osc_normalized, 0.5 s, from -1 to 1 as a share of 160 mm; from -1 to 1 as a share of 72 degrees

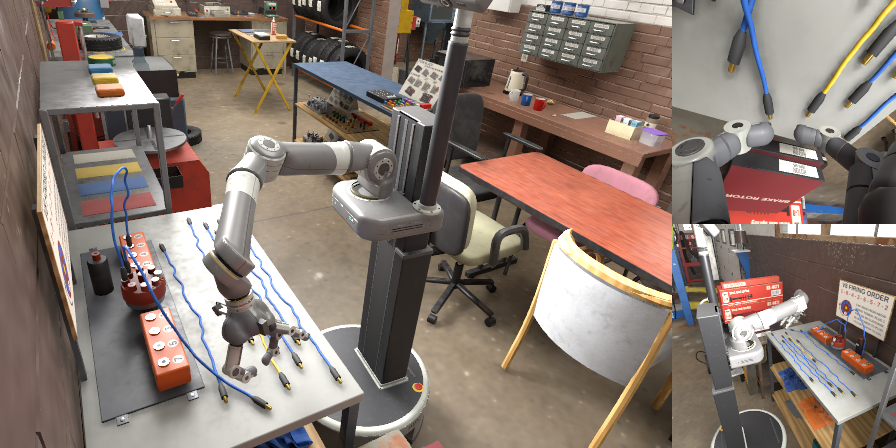R 565 459 86, -17 18 -97, -88 -47 7, 21, tips 0 -23 158, 30 125 156, 0 21 160, -30 125 156. Base. Camera 764 1181 904, -39 -77 -50, -91 41 7

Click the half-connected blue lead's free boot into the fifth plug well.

[0.048, 0.149, -0.217, -0.060, -0.030, 0.092, 0.73, 0.000, 0.000, 0.000, 0.000, 0.000, 0.000, 0.000, 0.000, 0.000, 0.000, 0.000, 0.000, 0.000, 0.000, 0.000]
